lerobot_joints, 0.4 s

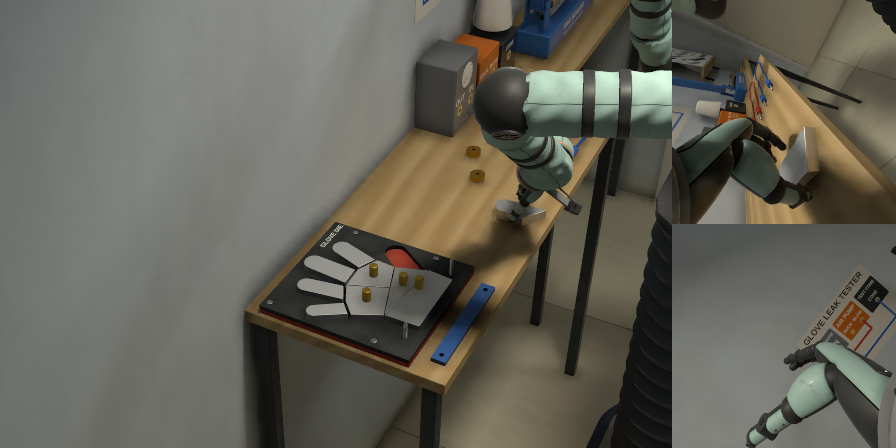R joints 44 15 -14 138 26 -91 149, 480 -73 482, 59 79 17, 81 -59 -5, 81, tips 13 -10 103, 18 89 104, 3 89 105. L joints 89 42 -120 114 8 -35 73, 408 49 24, 39 5 -92, -12 99 0, 35, tips 13 -6 104, 13 -72 105, 5 -36 62. Torso joints 280. Base. Camera -44 1471 1096, 40 -69 -60, -87 -49 -2
{"right_j1.pos": 44.1, "right_j2.pos": 14.6, "right_j3.pos": -13.6, "right_j4.pos": 138.1, "right_j5.pos": 26.1, "right_j6.pos": -91.3, "right_j7.pos": 148.5, "right_grip.pos": 100, "right_thumb_x.pos": 12.6, "right_thumb_y.pos": -10.2, "right_thumb_z.pos": 103.3, "right_index_x.pos": 17.8, "right_index_y.pos": 89.0, "right_index_z.pos": 104.3, "right_middle_x.pos": 3.4, "right_middle_y.pos": 89.5, "right_middle_z.pos": 105.3, "left_j1.pos": 88.7, "left_j2.pos": 41.5, "left_j3.pos": -120.2, "left_j4.pos": 113.8, "left_j5.pos": 7.8, "left_j6.pos": -35.1, "left_j7.pos": 73.4, "left_grip.pos": 44, "left_thumb_x.pos": 12.8, "left_thumb_y.pos": -6.1, "left_thumb_z.pos": 104.3, "left_index_x.pos": 12.5, "left_index_y.pos": -72.0, "left_index_z.pos": 105.0, "left_middle_x.pos": 5.1, "left_middle_y.pos": -36.3, "left_middle_z.pos": 62.4, "t1.pos": 280.4, "forward.pos": 0.0, "left.pos": 0.0, "turn_left.pos": 0.0}

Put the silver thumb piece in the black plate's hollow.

{"right_j1.pos": 44.1, "right_j2.pos": 14.6, "right_j3.pos": -13.6, "right_j4.pos": 138.1, "right_j5.pos": 26.1, "right_j6.pos": -91.2, "right_j7.pos": 148.5, "right_grip.pos": 100, "right_thumb_x.pos": 12.6, "right_thumb_y.pos": -10.2, "right_thumb_z.pos": 103.3, "right_index_x.pos": 17.8, "right_index_y.pos": 89.0, "right_index_z.pos": 104.3, "right_middle_x.pos": 3.4, "right_middle_y.pos": 89.4, "right_middle_z.pos": 105.3, "left_j1.pos": 87.7, "left_j2.pos": 41.3, "left_j3.pos": -120.0, "left_j4.pos": 113.3, "left_j5.pos": 7.2, "left_j6.pos": -35.2, "left_j7.pos": 73.4, "left_grip.pos": 40, "left_thumb_x.pos": 12.8, "left_thumb_y.pos": -9.1, "left_thumb_z.pos": 104.3, "left_index_x.pos": 12.5, "left_index_y.pos": -68.0, "left_index_z.pos": 105.0, "left_middle_x.pos": 5.2, "left_middle_y.pos": -35.9, "left_middle_z.pos": 61.9, "t1.pos": 280.4, "forward.pos": 0.0, "left.pos": 0.1, "turn_left.pos": 0.0}
